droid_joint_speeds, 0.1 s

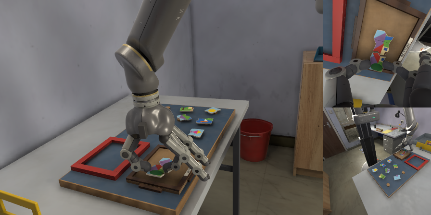R joints -78 79 -43 96 65 51 131, 430 361 810, -3 -3 -100, -88 -47 4, 28, tips 0 -28 158, 30 116 164, 0 24 160, -30 115 165. Torso joints 941. Base. Camera 37 768 1182, 62 -70 -35, -77 -63 -9

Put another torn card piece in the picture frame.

[0.01, 0.03, 0.02, -0.02, 0.02, -0.01, 0.00, 0.84, 0.000, 0.000, 0.000, 0.000, 0.000, 0.000, 0.000, 0.000, 0.000, 0.000, 0.000, 0.000, 0.000, 0.000, 0.000, 0.00]
